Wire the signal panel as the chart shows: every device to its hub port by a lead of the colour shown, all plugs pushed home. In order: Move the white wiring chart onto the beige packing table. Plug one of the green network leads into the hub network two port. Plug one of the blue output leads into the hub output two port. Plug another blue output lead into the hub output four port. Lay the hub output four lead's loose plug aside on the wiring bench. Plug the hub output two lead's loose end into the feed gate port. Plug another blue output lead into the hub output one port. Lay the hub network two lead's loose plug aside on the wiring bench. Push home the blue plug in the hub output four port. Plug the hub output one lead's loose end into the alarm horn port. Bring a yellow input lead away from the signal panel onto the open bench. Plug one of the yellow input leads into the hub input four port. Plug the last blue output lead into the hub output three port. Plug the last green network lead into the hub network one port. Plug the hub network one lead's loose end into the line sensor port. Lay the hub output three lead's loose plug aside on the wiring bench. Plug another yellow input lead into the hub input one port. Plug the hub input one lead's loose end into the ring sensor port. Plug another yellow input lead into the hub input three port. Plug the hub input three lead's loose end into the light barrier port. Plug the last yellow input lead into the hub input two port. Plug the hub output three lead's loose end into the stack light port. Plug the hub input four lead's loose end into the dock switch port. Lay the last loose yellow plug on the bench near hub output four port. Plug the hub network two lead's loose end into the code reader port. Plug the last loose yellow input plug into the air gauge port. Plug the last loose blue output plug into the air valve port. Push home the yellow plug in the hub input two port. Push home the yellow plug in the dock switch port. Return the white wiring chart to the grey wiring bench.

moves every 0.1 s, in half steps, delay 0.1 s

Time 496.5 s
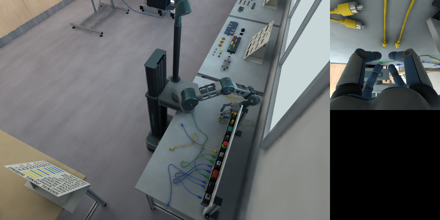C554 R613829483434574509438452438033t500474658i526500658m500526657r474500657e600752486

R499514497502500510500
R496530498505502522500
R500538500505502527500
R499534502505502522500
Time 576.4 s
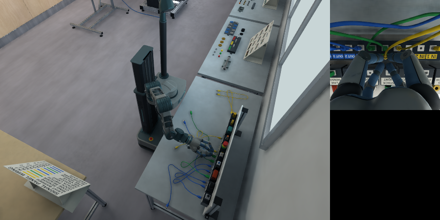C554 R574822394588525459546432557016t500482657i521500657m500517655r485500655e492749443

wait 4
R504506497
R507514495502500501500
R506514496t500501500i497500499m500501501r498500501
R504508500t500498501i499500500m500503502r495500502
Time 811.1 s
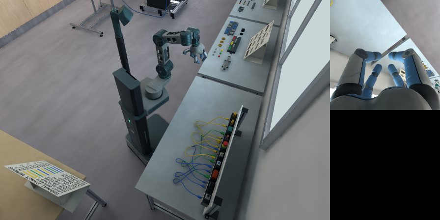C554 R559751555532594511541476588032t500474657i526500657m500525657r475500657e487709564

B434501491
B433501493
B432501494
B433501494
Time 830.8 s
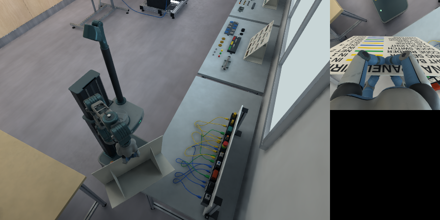C554 R449755360500600500598500481004t500488650i511500651m500511651r489500651e401708412

R582500554500476500500
R580500558499476498500
R579502561501476497500
R577504566502476499500
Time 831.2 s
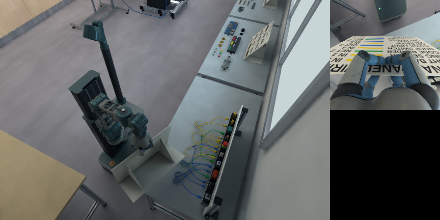C554 R467755372500600499600500499004t500488650i511500651m500511651r489500651e408708411

R575504567500476500500
R571504568500478500500
R567506573502480499500t500513493m501473478r527500478
R564508576502480499500
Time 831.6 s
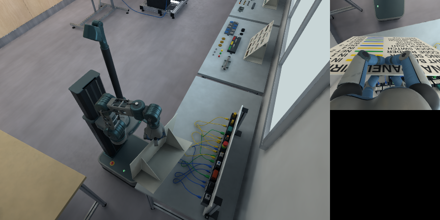C554 R483756386499600499599501516004t500488650i511500651m500511651r489500651e416708412

R562510577499480498500
R560510578499482498500
R557510581500482500500e540504506
R552512584502484499500
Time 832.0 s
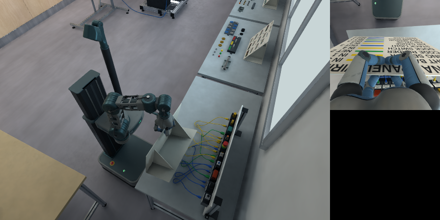C554 R496759403500600499595501530004t500488651i511500651m500511651r489500651e425708413

R547514584502486499500
R545516587
R544516590499496498500
R537516591
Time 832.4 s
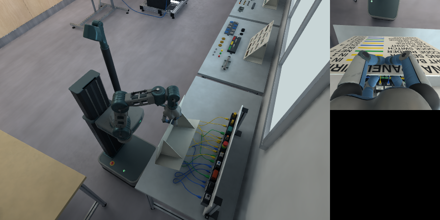C554 R506762422499600500593501538004t500488651i511500651m500511651r489500651e435709416

R535518590
R532520593e545510521
R528522593e545518521
R520524592e537520527
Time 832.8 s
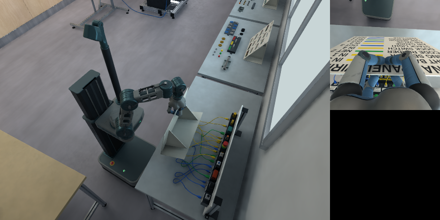C554 R514766442500600499592501538004t500488651i511500651m500511651r489500651e445711421

R517526594e533520533
R513526591e531520534
R509524582e530520532
R504520566e522518528
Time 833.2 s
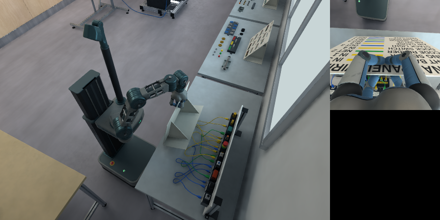C554 R517771461500600499592501538004t500488651i511500651m500511651r489500651e454716428

R503516549t500513492m501473478
R501510526m501473478
Rm501473478
Rm501473478
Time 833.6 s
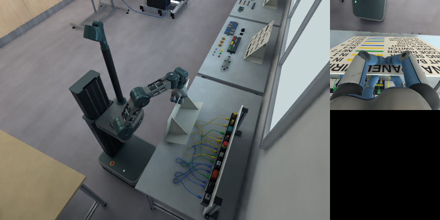C554 R518775470500600499592500538004t500488651i511500651m500511651r489500651e458720434

Rm501473478
R501500502m501473478
R503506505m501473478
R505512511m501473478
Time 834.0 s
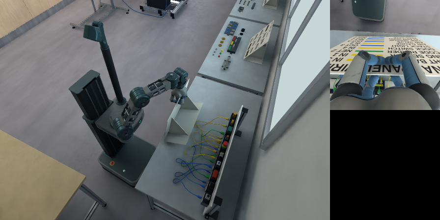C554 R518775470500600499592500538004t500488651i511500651m500511651r489500651e458720433

R503518512m501473478
R504518509m501473478
R503516505m501473478
R501514502m501473478
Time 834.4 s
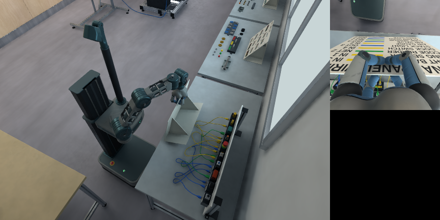C554 R519779473500600499592500538004t500488651i511500651m500511651r489500651e459723435

R500510500m501473478
R497510499t500510494i479500485m501479484r521500484
Rt500503498i492500495m500492495r508500495
R500510500t500499500i501500500m500501500r499500500
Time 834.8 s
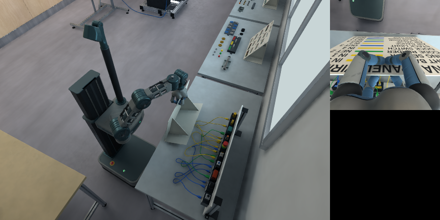C554 R519780473501600500592500538004t500489651i511500651m500511650r489500651e459725435

Rt500497500i503500500m500503500r497500500
Rt500495501i505500501m500505501r495500501
Rt500484504i516500504m500515504r485500504
Rt500481506i521500506m500520506r480500506
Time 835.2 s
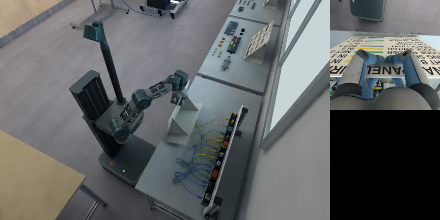C554 R519781473500600499592500538013t500484651i515500652m500516651r484500652e460726435

Rt500486505i515500505m500516505r484500505
Rm500510503r492500502
Rm500506502
Rm500503501r499500500
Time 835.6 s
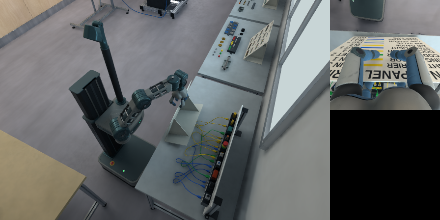C554 R519781473500600499592500538048t500467657i532500657m500535657r467500657e460726435

R502500499t500499500i501500500m500499500
R504500498
R511498495r500500501
R518498492
R527500487
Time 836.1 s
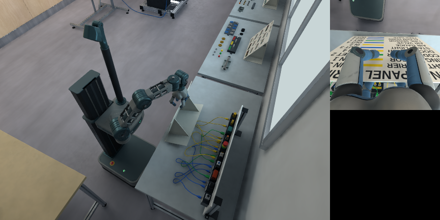C554 R520781472500600499592500538049t500466657i533500657m500534658r466500657e460726435

R535504484
R543508483m500499500
R546512481
R546516481
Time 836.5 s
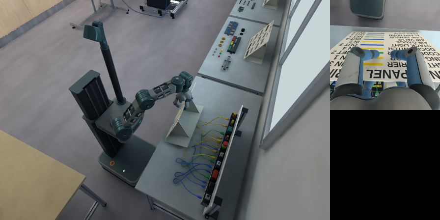C554 R527782469500600499592500538049t500466657i533500657m500534658r466500658e466727435

R544516480m500498499
R540516482
R537516485
R530514488m500499500
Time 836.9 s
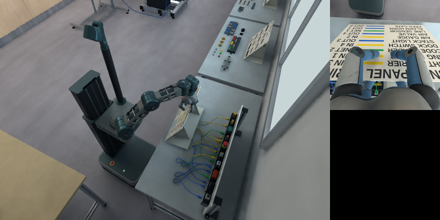C554 R537786465500600499592501538048t500466657i533500657m500533657r466500658e473730435

R522510490
R513504494m500501500
hold
Rm500501500
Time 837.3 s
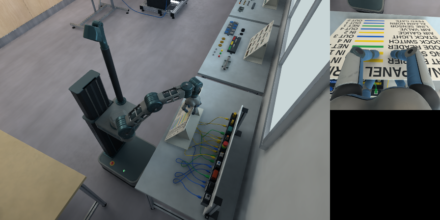C554 R542788463500600499592500538047t500466657i533500657m500533657r466500658e477733435

hold
R500496500
R506478499
R513456499
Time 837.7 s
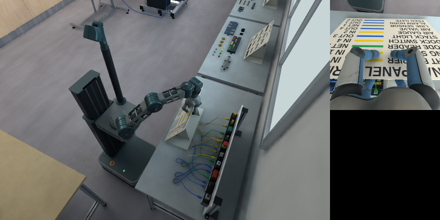C554 R542788463500600499592500538048t500466657i533500657m500533657r466500658e477733435

R518444496
R520438495
R506430499499500498500
R488422508497500495500
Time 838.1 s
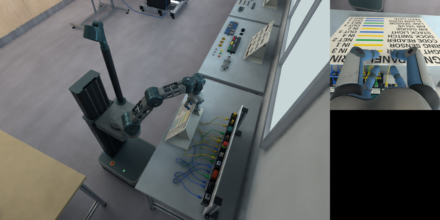C554 R545778462500600500592500538048t500466657i533500657m500533657r466500658e478723439

R461420516496500491500
R439430521495500489500
R423442533496500491500
R417452536497500493500
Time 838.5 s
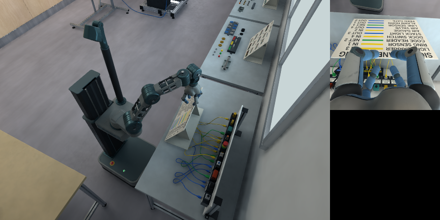C554 R538762465506600497592495539048t500466657i533500657m500533657r466500658e472719439

R423464533
R435476526
R461490516
R485498507
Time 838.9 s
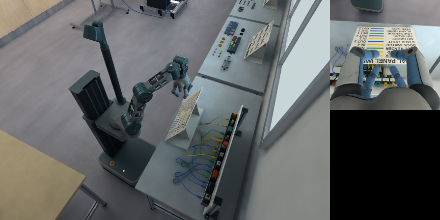C554 R523753472510599496592492539048t500466657i533500657m500533657r466500658e461714438

hold
hold
hold
hold
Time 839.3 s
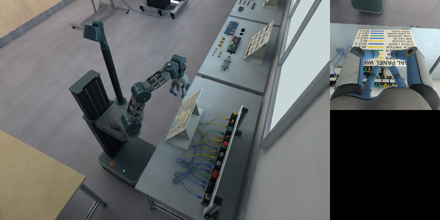C554 R521753473510599496592493539048t500466657i533500657m500533657r466500658e460714438

hold
hold
hold
hold
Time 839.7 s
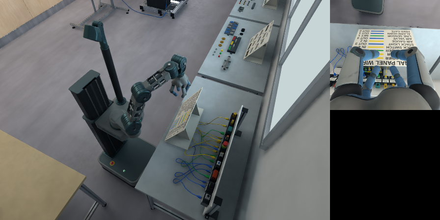C554 R521753473509599496592493539048t500466657i533500657m500533657r466500658e460714438

hold
hold
hold
hold
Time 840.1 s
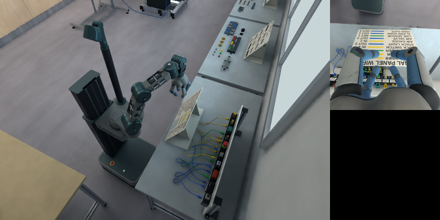C554 R521753473509599496592493539048t500466657i533500657m500533657r466500658e460714438

done
